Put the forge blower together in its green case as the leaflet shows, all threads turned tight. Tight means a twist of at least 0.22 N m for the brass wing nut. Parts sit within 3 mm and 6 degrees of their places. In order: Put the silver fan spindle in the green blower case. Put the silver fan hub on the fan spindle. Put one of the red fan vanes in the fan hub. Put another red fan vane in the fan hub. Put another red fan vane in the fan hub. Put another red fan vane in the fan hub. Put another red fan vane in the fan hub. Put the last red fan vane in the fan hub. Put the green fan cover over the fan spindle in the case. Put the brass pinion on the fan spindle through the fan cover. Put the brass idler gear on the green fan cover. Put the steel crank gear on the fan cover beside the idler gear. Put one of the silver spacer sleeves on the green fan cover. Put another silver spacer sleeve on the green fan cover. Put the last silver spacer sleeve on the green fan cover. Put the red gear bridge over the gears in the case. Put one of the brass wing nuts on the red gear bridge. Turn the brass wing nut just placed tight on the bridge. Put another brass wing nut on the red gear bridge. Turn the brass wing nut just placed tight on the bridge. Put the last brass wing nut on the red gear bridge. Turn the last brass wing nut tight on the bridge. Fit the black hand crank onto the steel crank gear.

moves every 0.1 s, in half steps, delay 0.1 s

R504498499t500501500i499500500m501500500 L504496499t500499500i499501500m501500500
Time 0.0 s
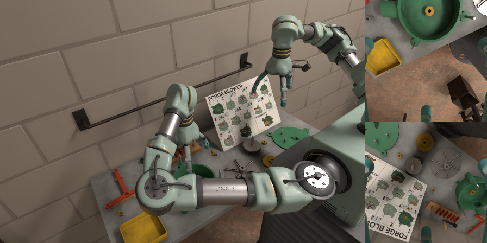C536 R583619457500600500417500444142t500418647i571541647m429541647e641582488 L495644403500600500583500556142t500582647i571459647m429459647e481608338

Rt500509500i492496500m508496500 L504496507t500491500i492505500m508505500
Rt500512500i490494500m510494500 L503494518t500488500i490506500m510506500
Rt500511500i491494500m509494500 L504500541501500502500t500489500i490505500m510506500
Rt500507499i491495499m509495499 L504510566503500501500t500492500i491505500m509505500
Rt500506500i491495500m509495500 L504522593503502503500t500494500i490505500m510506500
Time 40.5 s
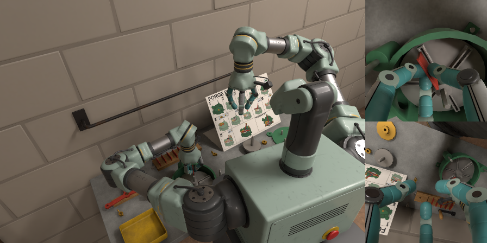C536 R546618435500600500406500467031t500476647i520512647m480512647e610582451 L496697434504599510600496503000t500510646i506496646m495496646e437641387

hold
L504500499501502502500
L506502500
L506506500501504502500
L504508499
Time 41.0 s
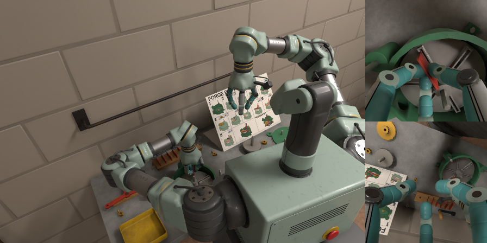C536 R546618435500600500406500467031t500476647i520512647m480512647e610582451 L496697434504599510600496502000t500510646i506496646m495496646e437641387

L501510497
L501510497
L499510498
L501508497
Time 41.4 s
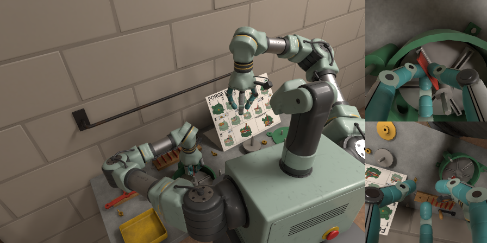C536 R546618435500600500406500467031t500476647i520512647m480512647e610582451 L496699434503599510600496501000t500510646i506496646m495496646e437642387

hold
L502502499i485510489
hold
hold
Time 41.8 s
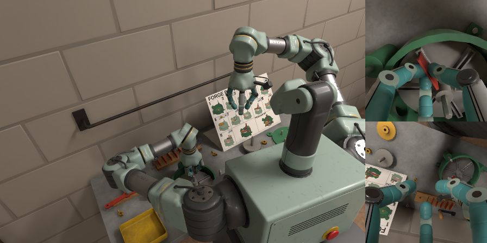C536 R546619435500600500406500467031t500476647i520512647m480512647e610582451 L496700434503599510600496501000t500510646i506496646m495496646e437643387

hold
L501500497499498498500
L499502498
L499504498
hold
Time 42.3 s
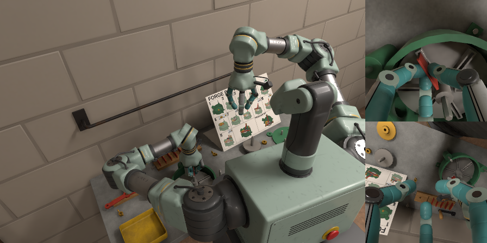C536 R546619435500600500406500467031t500476647i520512647m480512647e610582451 L496701434504599510600496502000t500510646i506496646m495496646e437643387

hold
L501498497
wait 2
Lt500493497i492505495m508505495
Lt500501500i499500500m501500500
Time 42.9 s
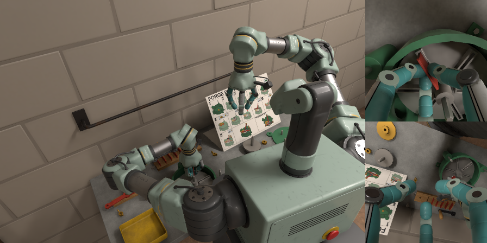C536 R546618435500600500406500467031t500476647i520512647m480512647e610582451 L496701434504599510600496502000t500510647i506496646m495496646e437644387

Lt500501500i501499500m499499500
Lt500502500i502499500m498499500
Lt500503499i503499499m497499499
Lt500506499i506497500m494497500
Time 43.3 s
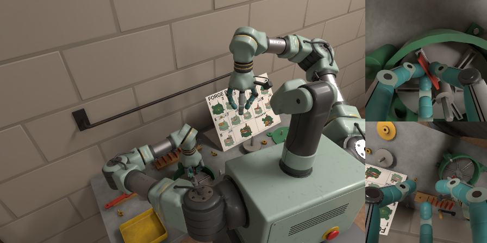C536 R546618435500600500406500467031t500476647i520512647m480512647e610582451 L496701434504599510600496502006t500513647i508494646m493494646e437644387

Li506497500m493497500
Lt500502500i505498501
Lm497499501
hold
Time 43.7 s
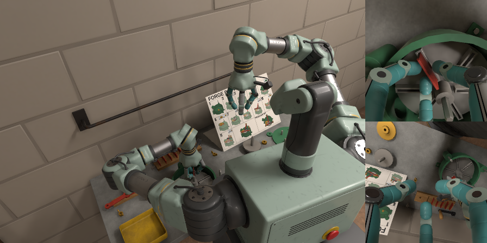C536 R546618435500600500406500467031t500476647i520512647m480512647e610582451 L496701434504599510600496502018t500518646i514492646m486491646e437644387

L502496499
Li501500500
L502484499
L501466497e499492503
L505442496e498478507
L511420494e500462515
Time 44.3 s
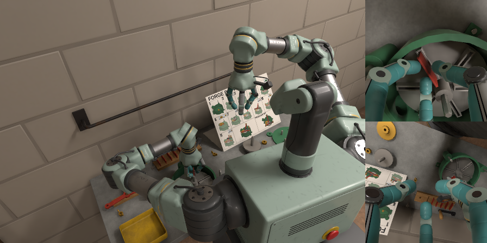C536 R546619435500600500406500467031t500476647i520512647m480512647e610582451 L496699434504599510600496502019t500518646i515492646m485491647e437643387

L518406497
L520404498
L516418512500496500500
L502440533500490500500
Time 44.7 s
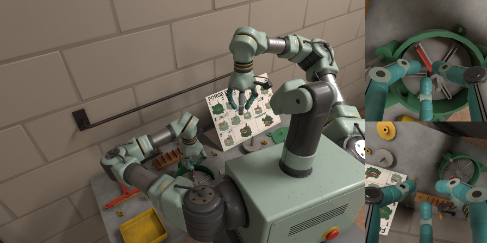C536 R546618435500600500406500467031t500476647i520512647m480512647e610582451 L498685434504599510600496502019t500518646i515492646m485491647e437636390

L487466559498480501500
L472488578496470501500
L462506587496460501500
L457516591497452503500
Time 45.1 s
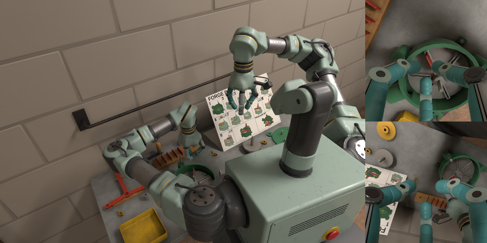C536 R546618435500600500406500467031t500476647i520512647m480512647e610582451 L496680443503600509599496513019t500518646i515492646m485491647e440631393

L455524590497450505500
L455528590497448505500
L452536595499454504500e546520540
L449544604499462504500e556524543
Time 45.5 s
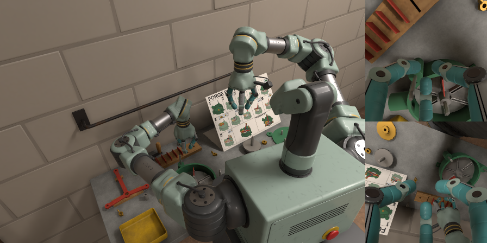C536 R546619435500600500406500467031t500476647i520512647m480512647e610582451 L489684457499600507592498539019t500518646i515492646m485491647e445631398

L448552602501474504500e561528546
L452558593
L461560571
L476558543
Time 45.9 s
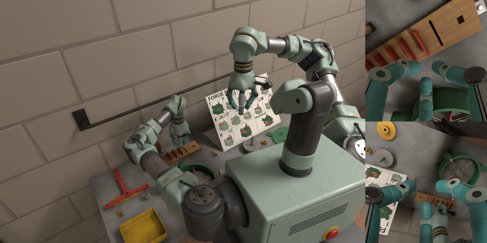C536 R546619435500600500406500467031t500476647i520512647m480512647e610582451 L481692473497600506585500552019t500518646i515492646m485491647e453634405

L488544523
L496528508
hold
hold
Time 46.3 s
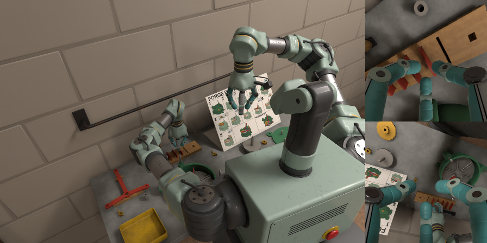C536 R546618435500600500406500467031t500476647i520512647m480512647e610582451 L479699478496600506585500552019t500518646i515492646m485491647e458638407

L501498497500500500500
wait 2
L501512496t500503500i503498500m496498500
L499526496498498501500
L499538496m497499500
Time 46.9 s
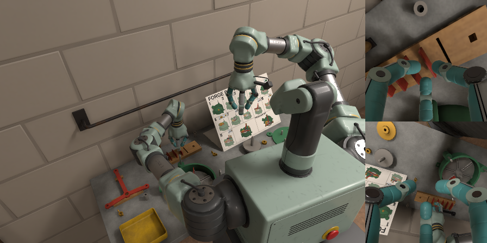C536 R546618435500600500406500467031t500476647i520512647m480512647e610582451 L479700478496600506585500552020t500518646i516491646m485491647e458639407

L499538496
L501528497
hold
hold
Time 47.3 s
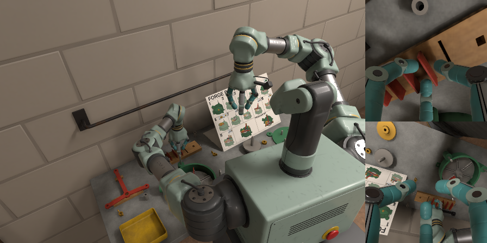C536 R546619435500600500406500467031t500476647i520512647m480512647e610582451 L479706477496600505585501553025t500521646i518490646m482490647e459642407

hold
hold
Lt500496500i497502500m504502500
Li496502500m505503500
Lt500495500i496502500m505503500
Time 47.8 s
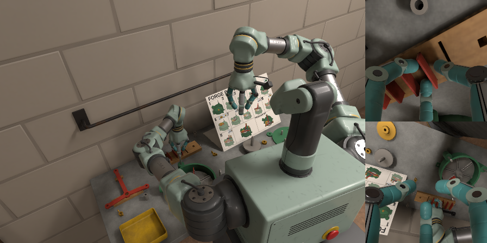C536 R546618435500600500406500467031t500476647i520512647m480512647e610582451 L479707477496600505585501553024t500520646i518490646m483490647e459642407

Lt500496500i496502500m505503499
Lt500496500i496502500m505503499
Lt500496500i496502500m505503500
Lt500496500i496502500
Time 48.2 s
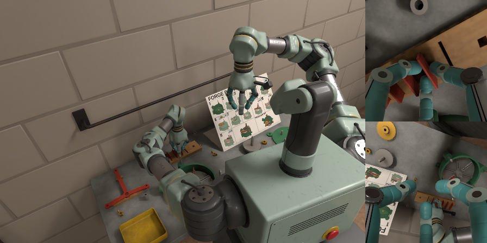C536 R546619435500600500406500467031t500476647i520512647m480512647e610582451 L479707477496600505585501553012t500514646i513493647m489494646e459642407

Li496503500m504502500
Lt500501500i496503500m505503500
Lt500499499i499501499m502502499
Lt500492497i494504496m507505495
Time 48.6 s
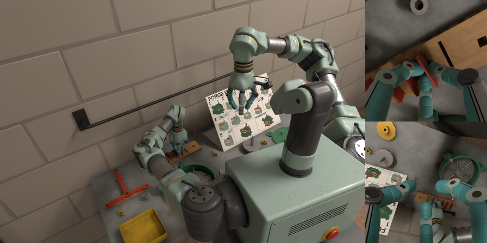C536 R546618435500600500406500467031t500476647i520512647m480512647e610582451 L479707477496600505585501553006t500512647i509495647m492495648e459642407

Lt500486494i488507492m512508491
L501496497t500484491i485510489m516511488
L501490497t500486492m514511489
L499484496t500486492i486510490m514512489
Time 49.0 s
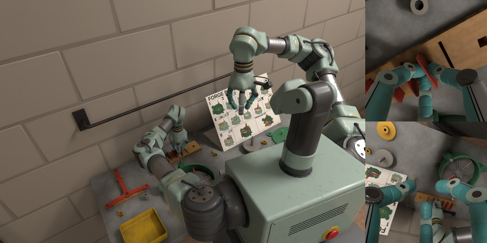C536 R546619435500600500406500467031t500476647i520512647m480512647e610582451 L479707477496600505585500553001t500510646i507495645m495495646e459642407

L499476496
L499472496
L501468497
L501468497
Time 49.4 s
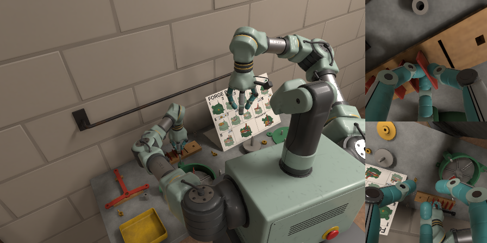C536 R546619435500600500406500467031t500476647i520512647m480512647e610582451 L479704477496600506585500553001t500510646i506495645m495495646e459641407

hold
L501486497
hold
Li487511491m513513490
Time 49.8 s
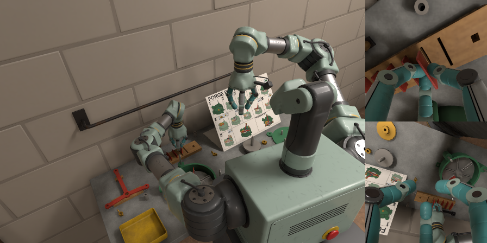C536 R546618435500600500406500467031t500476647i520512647m480512647e610582451 L479701477496600505585500553001t500510646i506495645m495495646e458639407

hold
hold
L503480489500498500500
L506462479502496499500
L512438458502490499500
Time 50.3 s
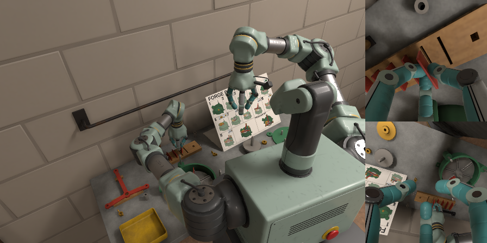C536 R546619435500600500406500467031t500476647i520512647m480512647e610582451 L479700477496600505585501553001t500510646i506496645m495496646e458638407

L517422440502486499500e456472472
L522410422500480500500e452468469
L524404411499478498500
L527400406501474497500
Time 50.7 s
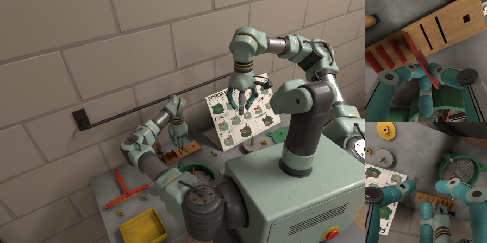C536 R546619435500600500406500467031t500476647i520512647m480512647e610582451 L481688468496600506580500560000t500510646i506496645m495496646e451634403

L527402399501472497500t500485492i488511491m512513490
L528412395499472498500
L525426392499472498500
L520452397500474500500
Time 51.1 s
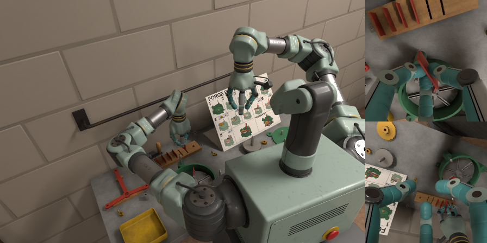C536 R546618435500600500406500467031t500476647i520512647m480512647e610582451 L485674453496600507571498571001t500511646i506496645m495496646e443628397

L516480403500476500500
L508518413500478500500e472534465
L501550424499480498500e473554460
L496582432499478498500e477562459
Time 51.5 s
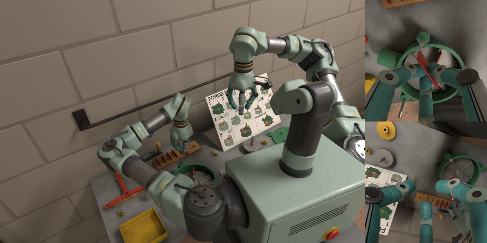C536 R546618435500600500406500467031t500476647i520512647m480512647e610582451 L487671438495600507561497579001t500511646i506496645m495496646e438627391

L493600439499478498500e477566455
L494606447499480498500e482570455
L496598459500482500500t500484491i489511491m511514490
L496578474500488500500
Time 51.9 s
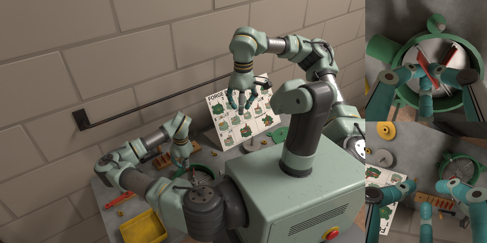C536 R546618435500600500406500467031t500476647i520512647m480512647e610582451 L486687429495600506551497586001t500511646i506496645m495496646e434637384

L500558485
L500534494t500485492i485509489m516510488
L501516497502498499500
hold
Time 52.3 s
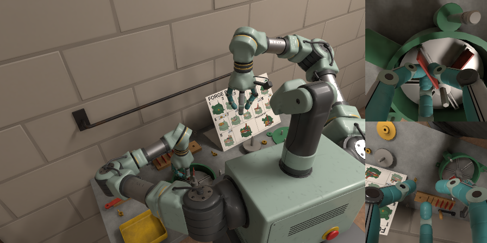C536 R546619435500600500406500467031t500476647i520512647m480512647e610582451 L486696426495600506548497588000t500510646i506496645m495496646e433644381

hold
hold
L501500497498500501500
L503502497497502499500
L503506497
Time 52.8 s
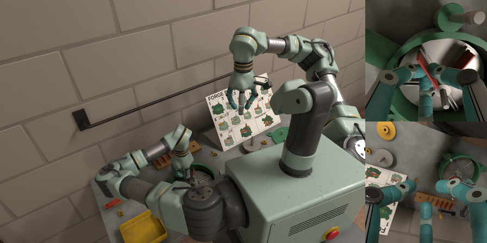C536 R546618435500600500406500467031t500476647i520512647m480512647e610582451 L486697426495600507547496588000t500510646i506496645m495496646e433645380

L504508499
L502508499
L501510497
L501508497
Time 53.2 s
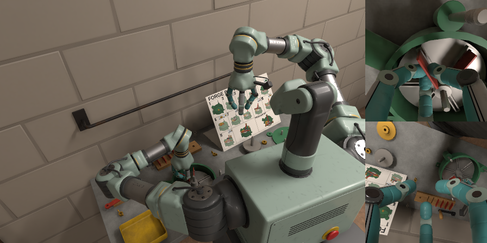C536 R546618435500600500406500467031t500476647i520512647m480512647e610582451 L486698426496600506548497588000t500510646i506496645m495496646e433646380

L501508497
hold
hold
hold
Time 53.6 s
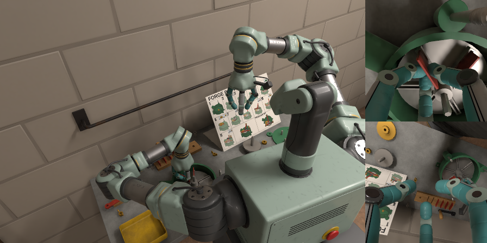C536 R546618435500600500406500467031t500476647i520512647m480512647e610582451 L486700426496600506548497588000t500510646i506496645m495496646e433647380

hold
L501504497
L501508497498498501500
L501508497
L502504499
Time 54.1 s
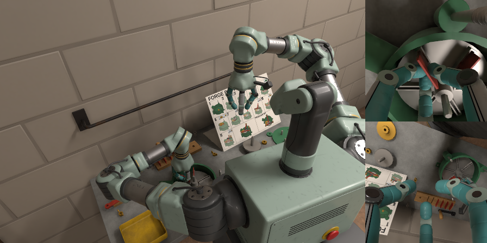C536 R546618435500600500406500467031t500476647i520512647m480512647e610582451 L486701426496600506548497588000t500510646i506496645m495496646e433647380

L502500499500500500500
Li485509490m515511489
hold
hold
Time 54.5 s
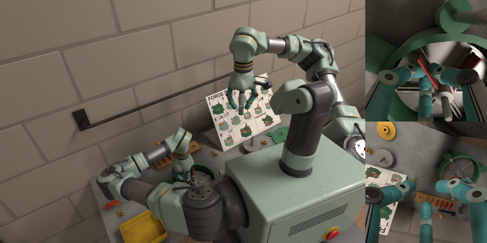C536 R546618435500600500406500467031t500476647i520512647m480512647e610582451 L486701426496600505547498588000t500510646i506496645m495496646e434647380

Lt500493496i492505495m508506495
Lt500501500i500501500m501500500
Lt500501500i501499500m499499500
Lt500502500i502499500m498499500
Lt500503499i503498499m497498499
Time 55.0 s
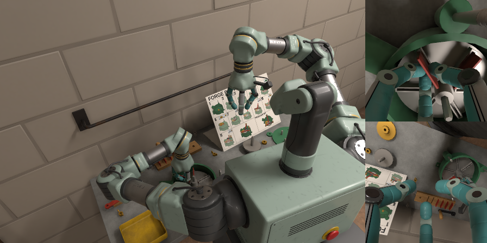C536 R546619435500600500406500467031t500476647i520512647m480512647e610582451 L486701426496600505548498588004t500512647i508495646m494495646e434647380

Lt500506500i505497500m493497500
L502496499t500505500i505498501
Lt500502500i505498501m494498501
Li503499501
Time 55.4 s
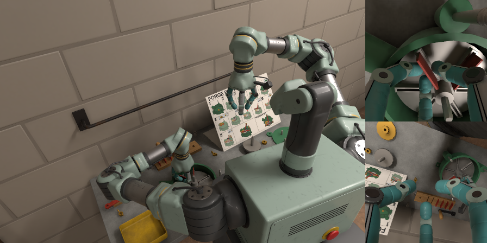C536 R546619435500600500406500467031t500476647i520512647m480512647e610582451 L486702426496600505548498588015t500518647i512492646m488492646e434648380

hold
hold
hold
L501486497
L501470497
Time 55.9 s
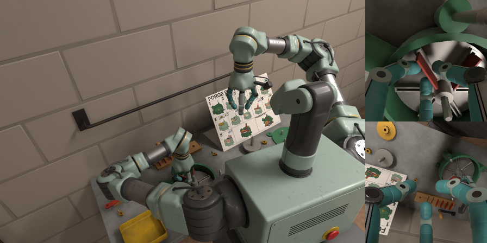C536 R546618435500600500406500467031t500476647i520512647m480512647e610582451 L486701426496600505548498588018t500518646i514491646m485491647e434647380

L502446499500502500500
L500424500500506500500
L499404509500512500500
L496386520501518502500
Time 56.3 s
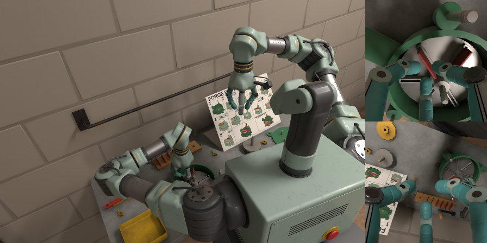C536 R546619435500600500406500467031t500476647i520512647m480512647e610582451 L486693426496600505549497587018t500518646i514491646m485491647e433643381

L490384537499522503500
L486394555499524503500e510426532
L479418574498524501500
L474444592500526500500
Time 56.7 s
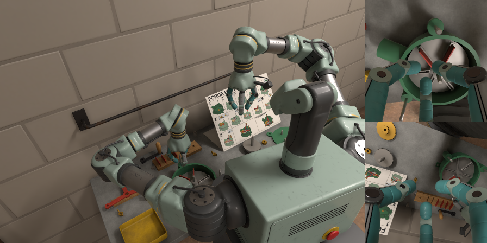C536 R546618435500600500406500467031t500476647i520512647m480512647e610582451 L484676433496600505559498581018t500518646i514491646m485491647e433631385

L468474606501528502500
L466506613501530502500
L466538613501530502500
L468564606501530502500
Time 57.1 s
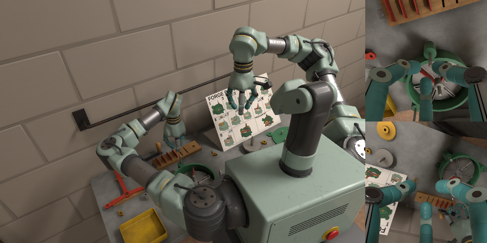C536 R546619435500600500406500467031t500476647i520512647m480512647e610582451 L479673449496600505570499571018t500518646i514491646m485491647e437624391

L472582597501530502500
L474592590501528502500
L476592579503524503500
L481588565503520503500
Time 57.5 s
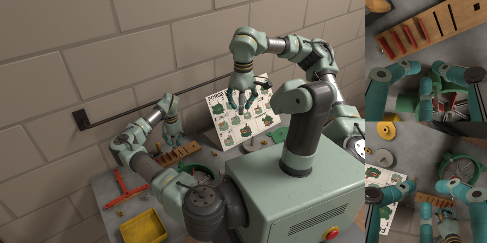C536 R546619435500600500406500467031t500476647i520512647m480512647e610582451 L475685465497600505581500559018t500518646i515491646m485491647e444628398

L485576547503514503500
L492562528503510501500
L496544514
L499526504
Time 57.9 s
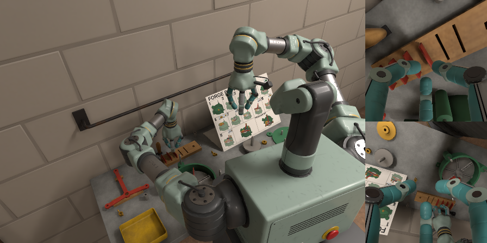C536 R546619435500600500406500467031t500476647i520512647m480512647e610582451 L472697473496600506585500553018t500518646i515491646m485491647e450634403

hold
hold
hold
hold
L499510498498500501500t500503500i504498500m496498500e512518505
